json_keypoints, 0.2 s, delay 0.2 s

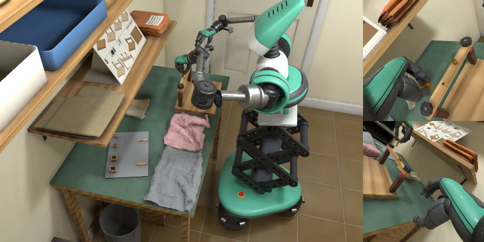R 478 -415 163, 31 40 -86, 52 69 51, 52, tips 15 13 124, 24 81 125, 6 81 125, -10 40 66, -22 39 60. L 505 -46 229, 15 -9 -98, -85 49 -18, 8, tips 14 -32 125, 24 -55 126, 6 -55 125, -10 -42 58, -20 -39 53. Base. Camera 133 1469 1286, 18 -72 -67, -97 -25 0
{"right": {"points": [441.7, -463.8, 266.4, 459.6, -440.2, 144.6, 497.4, -390.7, 181.2], "thumb": [15.1, 13.4, 124.4], "index": [24.1, 80.7, 125.3], "middle": [6.5, 80.6, 125.1], "ring": [-9.9, 40.0, 65.8], "little": [-21.7, 39.1, 59.7]}, "left": {"points": [487.2, -34.8, 346.9, 493.4, -38.6, 226.3, 517.3, -52.5, 231.2], "thumb": [14.3, -31.7, 124.8], "index": [24.1, -54.7, 126.5], "middle": [5.8, -54.7, 125.2], "ring": [-9.6, -42.0, 58.4], "little": [-20.4, -38.6, 53.5]}, "base": [0.0, 0.0, 0.000]}

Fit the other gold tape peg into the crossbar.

{"right": {"points": [441.6, -463.6, 266.5, 459.5, -440.1, 144.7, 497.4, -390.4, 181.4], "thumb": [15.4, 13.3, 124.4], "index": [23.9, 81.3, 125.4], "middle": [6.4, 81.2, 125.1], "ring": [-9.9, 39.9, 65.8], "little": [-21.5, 39.1, 59.7]}, "left": {"points": [485.7, -60.8, 329.7, 495.6, -67.0, 209.9, 512.6, -76.8, 213.4], "thumb": [15.7, -38.8, 123.2], "index": [22.6, -48.7, 124.5], "middle": [6.5, -53.5, 124.1], "ring": [-9.7, -41.8, 58.4], "little": [-20.4, -39.3, 53.6]}}
